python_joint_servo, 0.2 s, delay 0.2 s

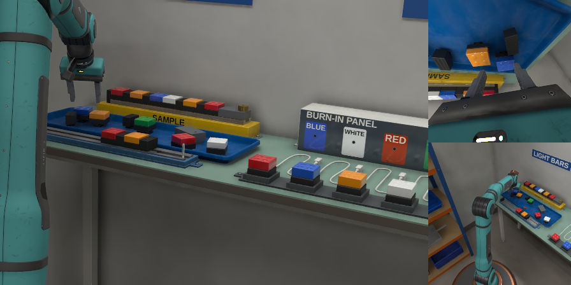R joints -26 12 96 -1 44 3, 792 350 80, 42 19 -89, -40 92 0, 60. Camera -712 -676 453, 89 37 -26, 40 -92 5
arm.servo_j([-0.450, 0.212, 1.678, -0.023, 0.769, 0.050])
arm.gripper.move(0.060)

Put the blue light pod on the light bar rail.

arm.servo_j([-0.489, 0.249, 1.644, -0.125, 0.760, 0.247])
